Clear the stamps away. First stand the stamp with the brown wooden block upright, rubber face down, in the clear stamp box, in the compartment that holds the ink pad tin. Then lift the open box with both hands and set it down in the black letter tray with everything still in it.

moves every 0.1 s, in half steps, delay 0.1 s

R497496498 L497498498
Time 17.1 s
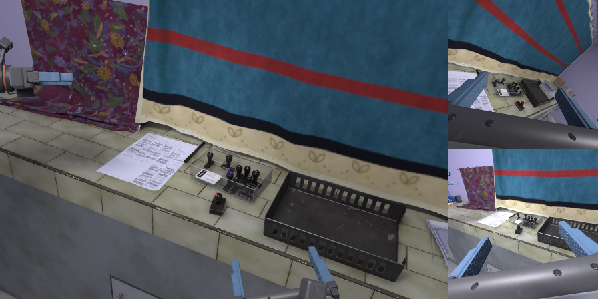C530 R528607353491507599597479511110e501659190 L410588473592507538538458417110e251639422

Le494484506
Le481456511
R498498499 Le472440513
Le475438512
Le478438512
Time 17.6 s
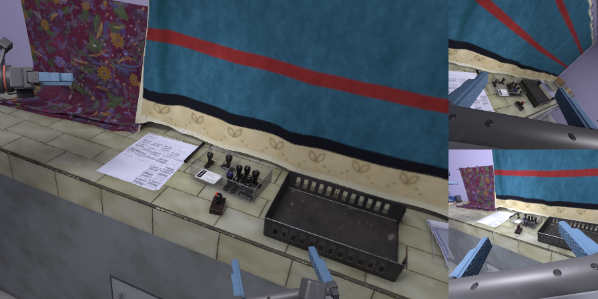C530 R528607353491507599597479511110e501659190 L410588473592507538538458417110e247631424

Le481440511
Le483442511
Le486446510
Le489446509
Le490450508
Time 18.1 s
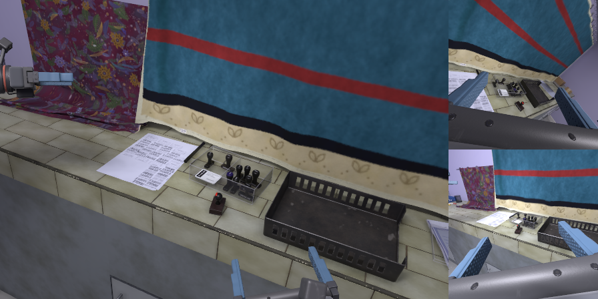C530 R528607353491507599597479511110e501660190 L410588473592507538538458417110e241616426

Le493452507
Le493454507
Le497456508
Le496456507
Le498458506
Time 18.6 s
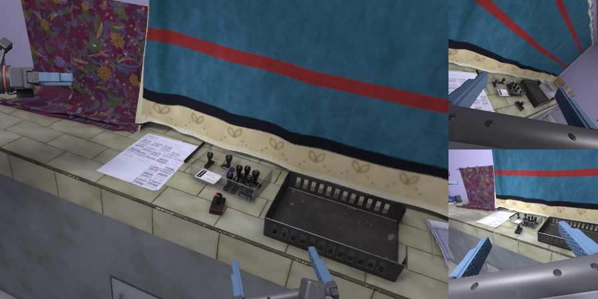C530 R528607353491507599597479511110e501660190 L410588473592507538538458417110e238604427

Le497462505
Le497462505
Le501462506
Le499466504
Le499462504
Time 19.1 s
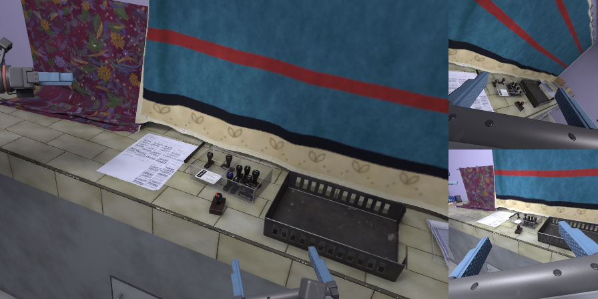C530 R528607353491507599597479511110e501659190 L410588473592507538538458417110e236593428

Le499464504
Le504466505
Le502470504
L498496499e504466505
Le504468505
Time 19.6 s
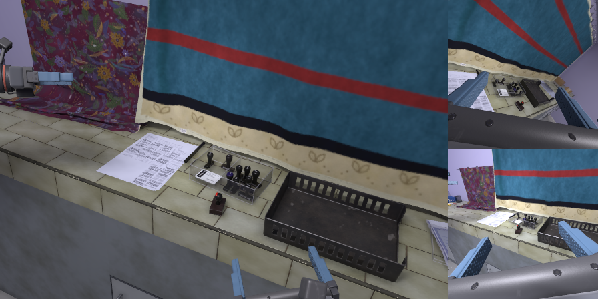C530 R528607353491507599597479511110e501659190 L410588473592507538538458417110e236584428

Le505468503
Re507494504 Le505468503
Le505468503
Le505468503
Le505470503
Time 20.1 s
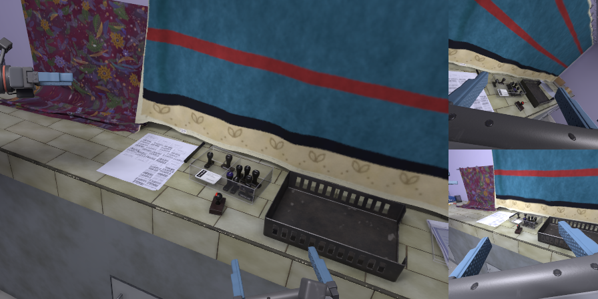C530 R528608353491507599597479511110e502660190 L410588473592507538538458417110e236575428

Le505470503
Le509472504
Le508466503
Le508468503
R501496506497500501460 L504500498501500503460e513466506
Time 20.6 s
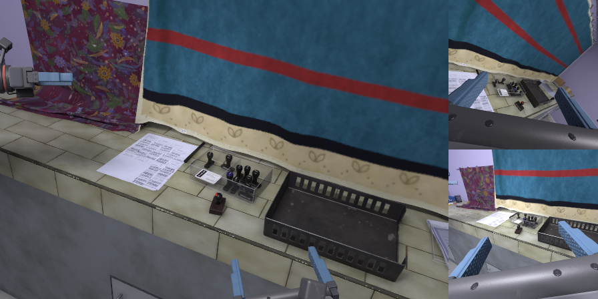C530 R528607353491507599597479511110e501660190 L410588473592507538537458417110e237567428

R505500518494502501460 L515506495501502506460e523464513
R513504538489504505460 L532514495502502511460e542456523
R524508559483506508460 L550524493504504519460
R524508561480508508460 L554524490503506521478
R516504544485506505460 L539518492502504516500
